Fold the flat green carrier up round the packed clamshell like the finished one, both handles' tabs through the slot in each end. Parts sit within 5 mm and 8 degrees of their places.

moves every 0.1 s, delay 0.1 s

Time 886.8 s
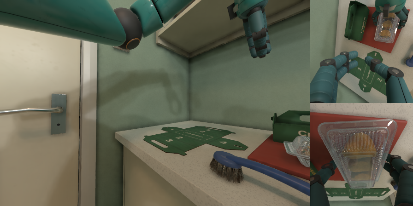C498 R587524290476593527425500434094t500442645i512551647m488554646e625475204 L567463314543587524441547434014t500516645i512485646m488485646e480448320 E532499

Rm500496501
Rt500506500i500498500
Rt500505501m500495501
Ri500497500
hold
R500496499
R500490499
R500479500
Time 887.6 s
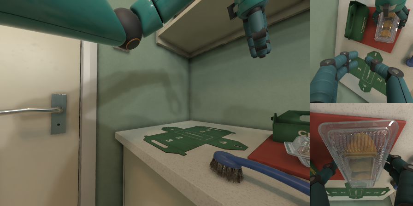C498 R588522290476593527425500434093t500443646i512551646m488554647e625475203 L567463314543587524441547434014t500516645i512485646m488485646e480448320 E532499

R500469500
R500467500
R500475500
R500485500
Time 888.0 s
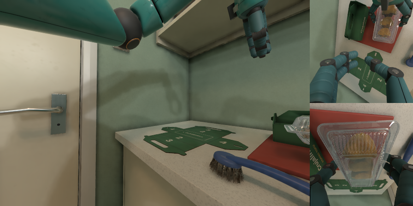C498 R588510290476593527425500434093t500443646i512551646m488554647e625471204 L567463314543587524441547434014t500516645i512485646m488485646e480448320 E532499

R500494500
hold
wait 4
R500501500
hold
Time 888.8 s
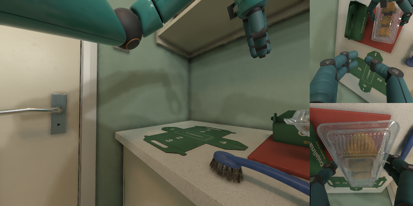C498 R588508290476593527425500434093t500443646i512551646m488554647e625469205 L567463314543587524441547434014t500516645i512485646m488485646e480448320 E532499

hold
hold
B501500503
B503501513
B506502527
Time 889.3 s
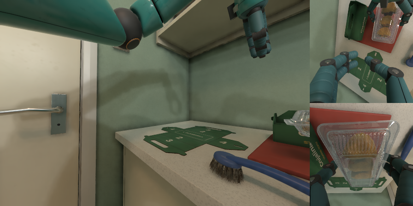C498 R588508290476593527425500434093t500443646i512551646m488554647e625469205 L567463314543587524441547434014t500516645i512485646m488485646e480448320 E532499

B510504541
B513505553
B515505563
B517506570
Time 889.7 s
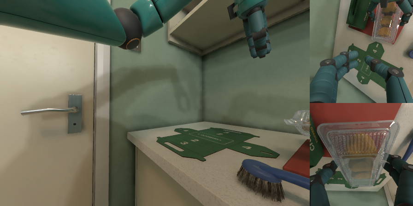C498 R588508290476593527425500434093t500443646i512551646m488554647e625469205 L567463314543587524441547434014t500516645i512485646m488485646e480448320 E532499

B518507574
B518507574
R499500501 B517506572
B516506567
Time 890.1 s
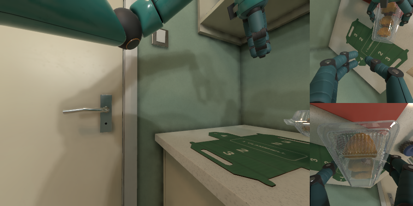C498 R588508290476593527425500434093t500443646i512551646m488554647e625469205 L567463314543587524441547434014t500516645i512485646m488485646e479448320 E532499

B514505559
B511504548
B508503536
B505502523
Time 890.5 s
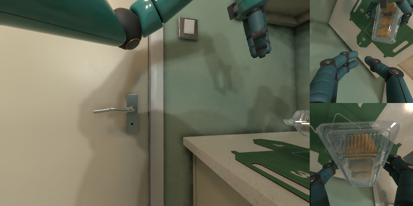C498 R587508290476593526425500434093t500443646i512551646m488554647e625469205 L567463314543587523441547434014t500516645i512485646m488485646e480448319 E532499

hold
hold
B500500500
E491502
